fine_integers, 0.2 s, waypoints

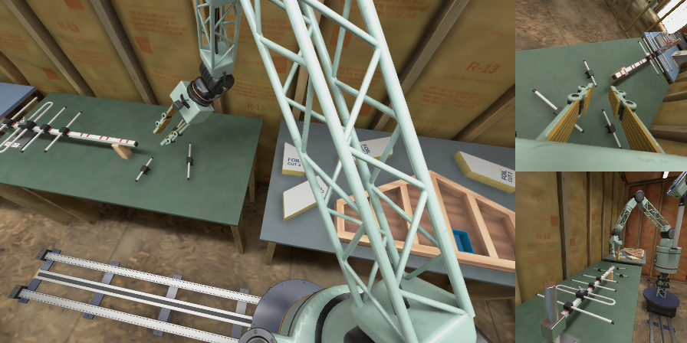R 560 692 161, -23 69 -69, 61 65 45, 42. Base. Camera 49 223 799, 54 10 -84, 18 -98 0
55960,69202,16139,-7320,-24235,-8889,4196,0,0,0

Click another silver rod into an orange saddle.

56066,66403,15038,-9150,-23050,-8280,4196,-19,-62,3
